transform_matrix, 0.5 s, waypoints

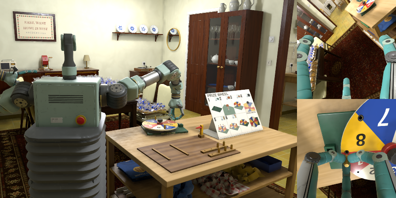R 474 -604 72, 0 0 -100, 40 92 0, 6, tips 0 -10 131, 9 6 132, -10 6 132. L 436 309 317, 39 -85 -35, -92 -33 -21, 142, tips 0 82 147, 71 -41 147, -71 -41 147. Base. Camera -1226 -270 572, 97 -9 -20, -8 -100 2
right matrix: -0.916 0.402 -0.003 0.474 0.402 0.916 0.000 -0.604 0.003 -0.001 -1.000 0.072; gripper: 0.006; thumb: 0.000 -0.010 0.131; index: 0.009 0.006 0.132; middle: -0.010 0.006 0.132
left matrix: -0.064 -0.919 0.388 0.436 -0.406 -0.332 -0.852 0.309 0.912 -0.212 -0.352 0.317; gripper: 0.142; thumb: 0.000 0.082 0.147; index: 0.071 -0.041 0.147; middle: -0.071 -0.041 0.147
base: 0.000 0.000 0.000

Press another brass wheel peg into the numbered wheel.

right matrix: -0.916 0.401 0.001 0.473 0.401 0.916 -0.001 -0.604 -0.001 0.000 -1.000 0.068; thumb: 0.000 0.005 0.118; index: -0.012 -0.007 0.109; middle: 0.012 -0.007 0.109
left matrix: -0.062 -0.920 0.388 0.437 -0.405 -0.332 -0.852 0.310 0.912 -0.210 -0.352 0.317
